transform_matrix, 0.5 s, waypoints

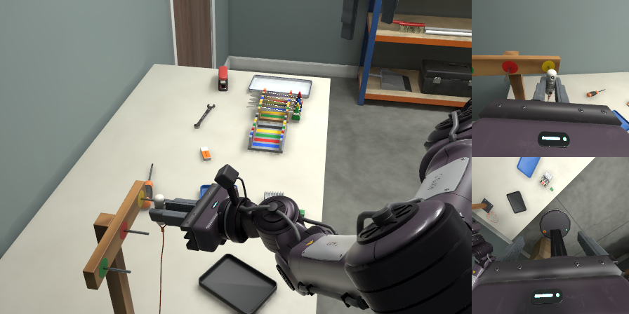R 373 48 1359, 0 0 -100, 0 -100 0, 110. L 429 480 1131, 89 41 -21, 43 -90 1, 17. Camera -90 779 1657, 61 -54 -58, -67 -75 0
right matrix: 1.000 0.000 -0.001 0.373 0.000 -1.000 -0.001 0.048 -0.001 0.001 -1.000 1.359; gripper: 0.110
left matrix: 0.188 0.425 0.885 0.429 0.094 -0.905 0.415 0.480 0.978 0.005 -0.210 1.131; gripper: 0.017

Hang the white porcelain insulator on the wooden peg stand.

right matrix: 1.000 0.000 -0.001 0.373 0.000 -1.000 0.000 0.048 -0.001 0.000 -1.000 1.359
left matrix: 0.192 0.426 0.884 0.439 0.098 -0.905 0.414 0.488 0.976 0.007 -0.216 1.129; gripper: 0.000
